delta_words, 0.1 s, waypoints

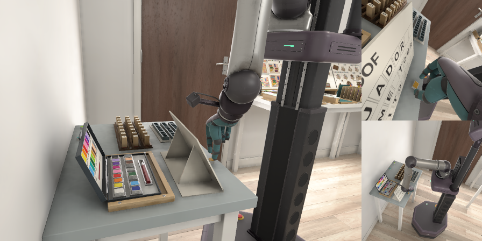R 106 266 608, 0 100 0, -14 0 99, 16, tips 15 25 124, 15 68 125, 7 43 74, -10 41 66, -21 39 59. Base. Camera 300, 2 28 96, 100 -5 0

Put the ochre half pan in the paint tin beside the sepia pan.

R down 13 cw 5t500500500i500500500m500500500r500500500l500500500 B500500500
